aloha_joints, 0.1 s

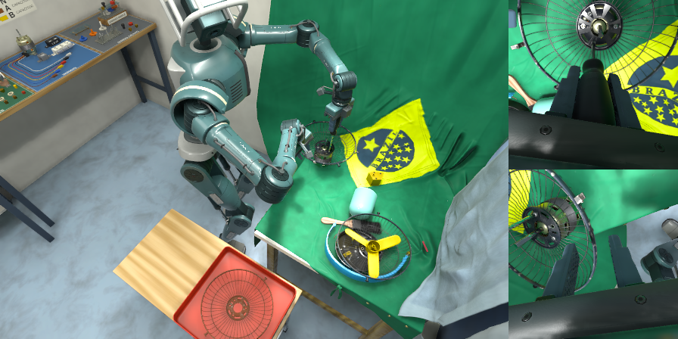R joints 77 40 -103 124 51 -60 -44, 383 -61 896, 28 30 -91, -62 -67 -41, 35. L joints 89 15 -94 81 -90 85 -157, 495 24 974, 0 -1 -100, 68 73 -1, 29. Torso joints 441. Base. Camera 328 -888 1820, -11 61 -78, 99 14 -4
[1.549, 0.259, -1.649, 1.406, -1.573, 1.480, -2.740, 0.27, 1.343, 0.701, -1.806, 2.163, 0.897, -1.048, -0.764, 0.31, 0.441, 0.000, 0.000, 0.000]

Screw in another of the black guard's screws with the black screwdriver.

[1.556, 0.260, -1.658, 1.410, -1.567, 1.473, -2.488, 0.00, 1.337, 0.700, -1.809, 2.159, 0.889, -1.044, -0.763, 0.31, 0.444, 0.000, 0.000, 0.000]
